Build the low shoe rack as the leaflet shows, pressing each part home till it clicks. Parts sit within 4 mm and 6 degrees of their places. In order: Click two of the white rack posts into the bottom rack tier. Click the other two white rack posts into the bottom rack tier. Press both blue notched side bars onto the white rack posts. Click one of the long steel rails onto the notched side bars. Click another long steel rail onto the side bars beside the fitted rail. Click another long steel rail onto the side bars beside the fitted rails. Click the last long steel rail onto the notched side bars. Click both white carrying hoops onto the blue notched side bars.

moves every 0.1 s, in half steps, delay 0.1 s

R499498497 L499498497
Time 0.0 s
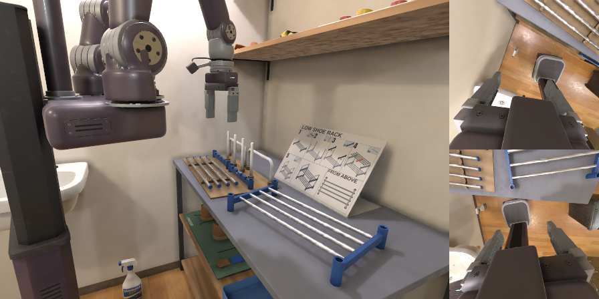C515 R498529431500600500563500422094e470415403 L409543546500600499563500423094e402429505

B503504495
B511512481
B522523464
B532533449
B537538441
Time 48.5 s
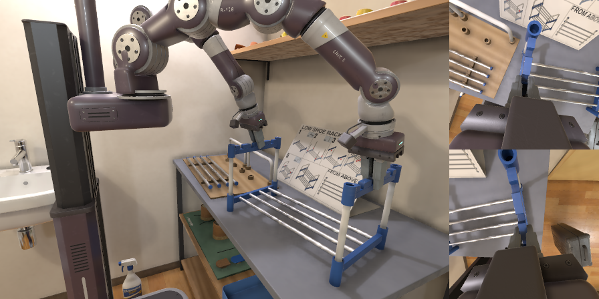C515 R588561383519598511558498419013e524466391 L533560472532592523558500419013e470458475

R496498503 L498496502
R496488503 L498488502
R494486503 L498486502
hold
hold
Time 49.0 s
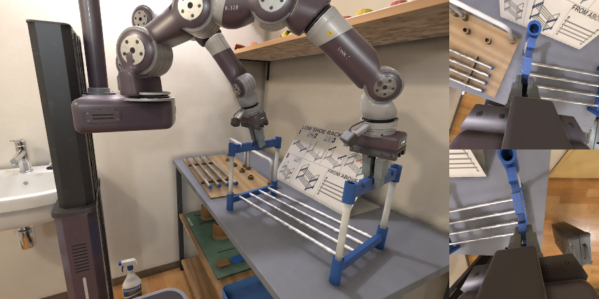C515 R588560383516598511558500418013e523463392 L533559472531593522558501419013e469456475

hold
R496494501
hold
hold
hold
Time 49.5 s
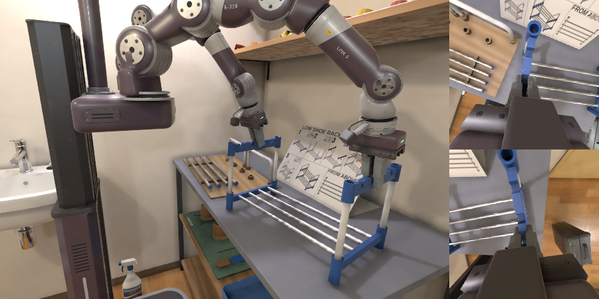C515 R588560383517598511558500418013e523463392 L533559472531592523558501419013e469455475

hold
R496500501 L496504500
R496506501500500500521 L498512500500500500521
R496504501 L498508500
L498506502502500500500
hold
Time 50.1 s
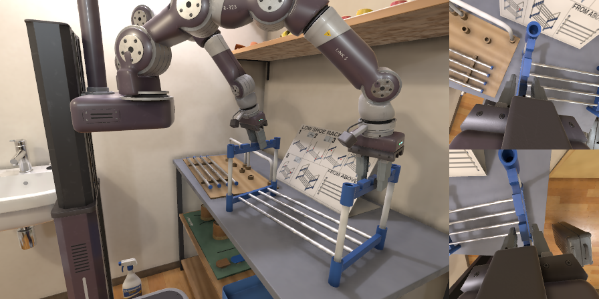C515 R587561383517598511558500418034e523464392 L533560472531592522558500419034e469457475

hold
hold
hold
R496498501
R498482502 L498484500
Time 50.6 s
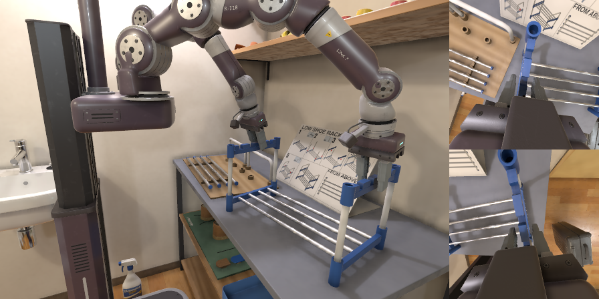C515 R588561383517598511558500418034e523464392 L533561472531592523558501419034e469457475

R498454502 L498458500
R491432511500496500500 L493440507500502502500
R476426531498490500500 L487434523501508506500
R463438556498484502500 L479452540501516510497
R450458578496478501500 L471480555500522514500
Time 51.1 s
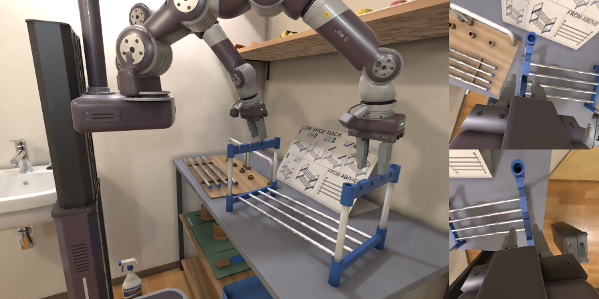C515 R586549386516598511561499420034e520454394 L532550474530593523556502417034e466449477

R442472590496474501497 L468506564500526518500
R440474593496474503500 L468520566500528520500
R440476593498472504500 L466526564498530520500
R438480593498472504500 L464528564496530520500
R438482595496472501500 L464528566496530520500
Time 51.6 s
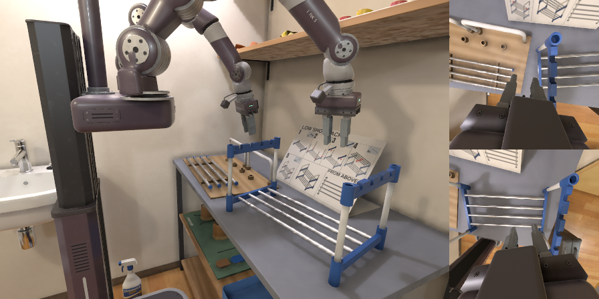C515 R572541409513599511577497436031e511440406 L524551490519597515533508406031e467443487

R438484595496472501500 L463530568496530518500
R438488595498472504497 L463530570496530516500
R438492595498472504500 L465530572494532513500
R438494595498472502500 L465530572495532511500
R437496597496472501500 L463532574493534509500
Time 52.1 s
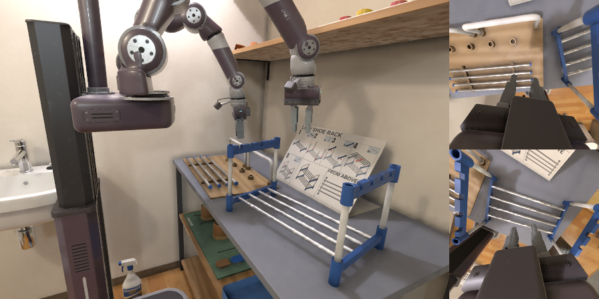C515 R557537434509599509590496458028e502432419 L515559508507600506505506400031e470446501

R437498597496472503500 L463532574493534505500
R438500595498472504500 L462532576492534503500
R438506593498472502500 L464532576492534503497
R438514593498472502500 L464532576492534503500
R440526591498472502500 L463532574494534503500
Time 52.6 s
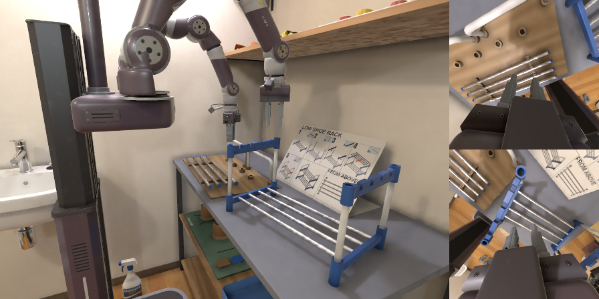C515 R542538459505600507598496482028e495431433 L506569528502600496474497404028e470452517

R445540586498474502500 L465532574494534503500
R448554578498476502500 L464532576494534503500
R453568573498478502500 L464532578496536501500
R457578567498480502500 L464532580500536500500
R458584559500482502500 L464532580502536500500
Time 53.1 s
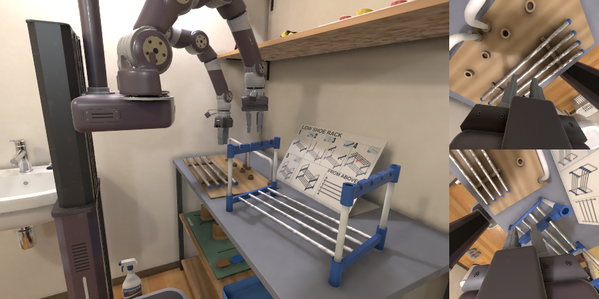C515 R528550482503600504600497505028e493439449 L497578549497599488446489417028e467462534

R461586556500482502500 L464532578504536499500
R463588556500482500500 L466532578506536497500
R463588556500484500500 L466530578509534495500
R463586556500484500500 L468530579511534495500
R463586554500482502500 L468530577511534495500
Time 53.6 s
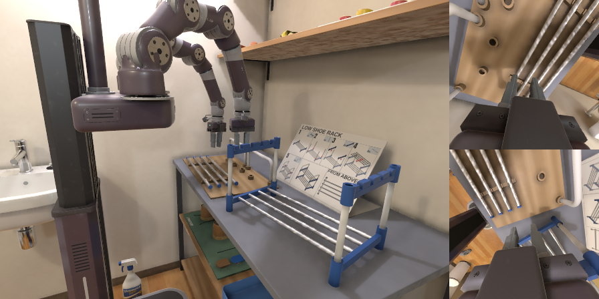C515 R519573498501600502598499521028e492459465 L487587571496600492422492438028e462472546

R463586554500482502500 L470528575511534495500
R466580548500486500500 L474528565509530495500
R473570535500490500500 L480532550507522495500
R483558520500492500500 L488532531506514497500
R493544509 L497528512
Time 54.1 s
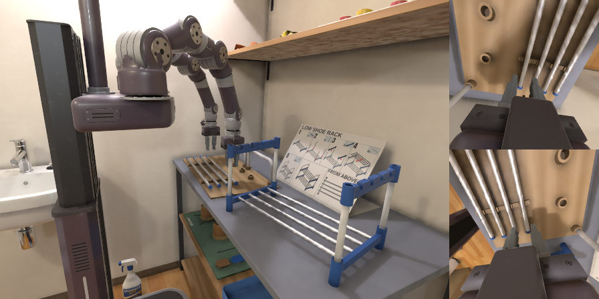C515 R510594511500600499594500534028e488481475 L480596589500600498408499461028e455483555

R498528502 L502518500
L502508496502502500500
hold
L498496498
hold
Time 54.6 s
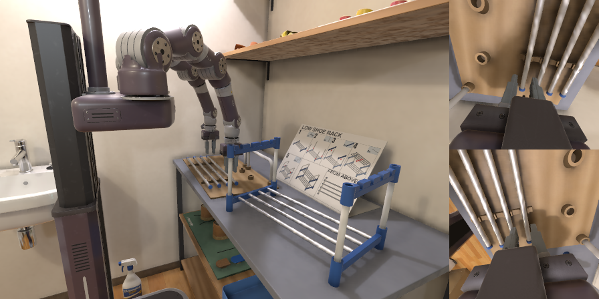C515 R510601513500600499593500536028e487488476 L479601591500600500406500465028e455488556

hold
hold
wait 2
R501500494 L500498496
L501496494
hold
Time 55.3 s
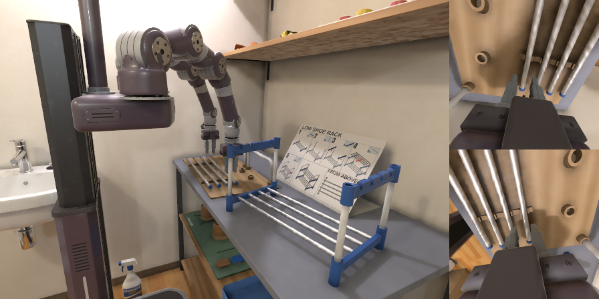C515 R510601512500600500593500536028e487488476 L479601591500600500406500465028e455488556

hold
hold
R505516493 L499518496
R511536489502500498500e512532500 L497538494500498500500e502520500
R509546491 L497548494
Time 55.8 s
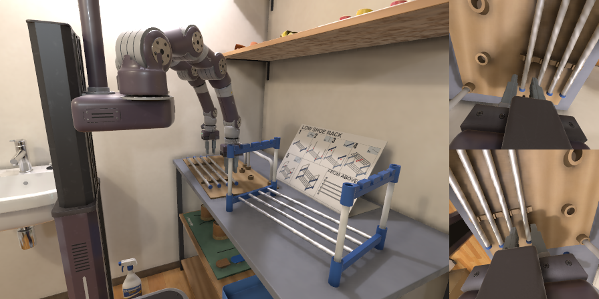C515 R510602512500600500593500536028e488490475 L479602590500600500406500465028e455489555

R505542495 L499544496
R500532498 L498532498500500498500
R498524498 L498522498
R498510498 L498510498e495524493
hold
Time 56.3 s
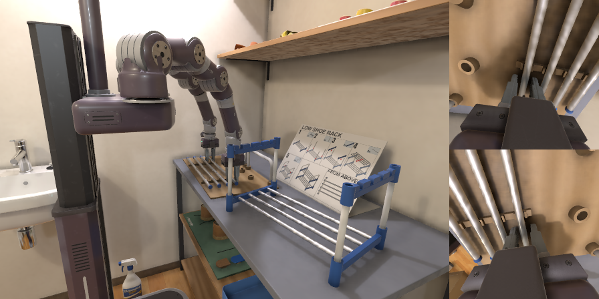C515 R512613511500600500593500536028e489499475 L479613590500600500407500464028e455498556

hold
hold
R498498498500500500472 L498498498500500500472
hold
hold
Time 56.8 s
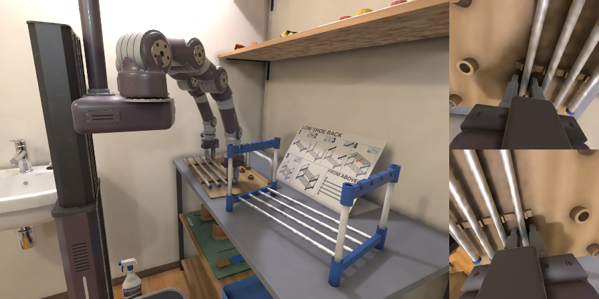C515 R512613511500600500593499536012e489500475 L479614590500600500407500464013e455500555

hold
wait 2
R500466496 L500466496
R503434494 L501432494
R510410485 L508408485
R515400474500498500500 L514400471500498500500
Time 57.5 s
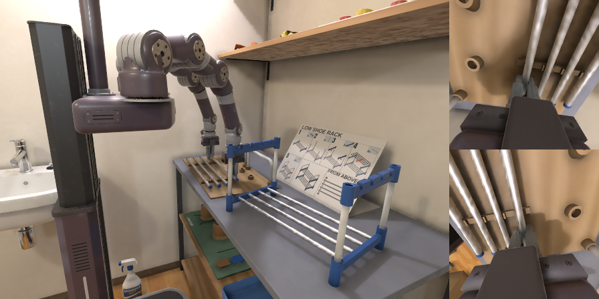C515 R512607511501600501593499536011e489493475 L479607590501600500407501464012e455493555

R522394468500498498500 L519394464500498498500
R524394467500498498500 L519392462500498498500
R524394467500498498500 L519392460500498498500
R526392467500498498500 L519392460
R526392467500498498500 L521392460500498500500
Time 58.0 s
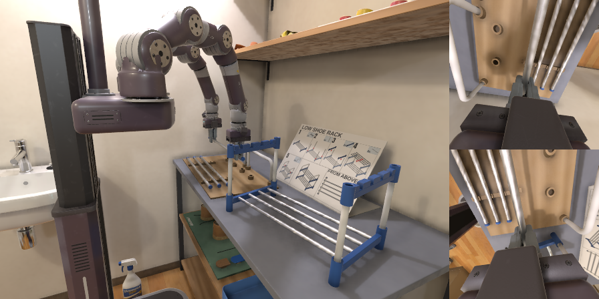C515 R518580503503600502593497538011e492466469 L484580582503600502407503462012e456466548

R527394465 L521394458500498498500
R533400460500498498500 L526400451500498498500
R540408451502496496500 L533408442500496498500
R550422438502496496500 L541422427500496496500
R559438429502496496500 L549440415502496496500
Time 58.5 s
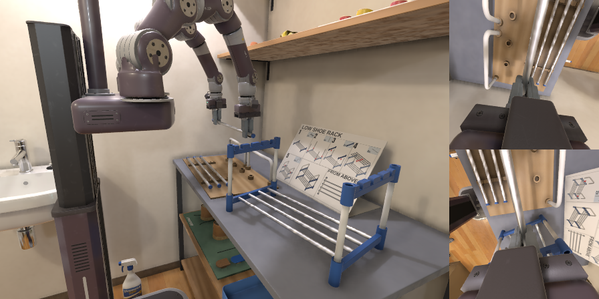C515 R526553493505600503592494540011e492444456 L491553571505600503409505460012e454444535

R566460422503496494500 L554460406503496494500
R571478418503494492500 L557478400501494494500
R571490414503494492500 L559492399501496494500
R571496414503496492500 L561496399499496492500
R571498414503496492500 L559498397499496492500
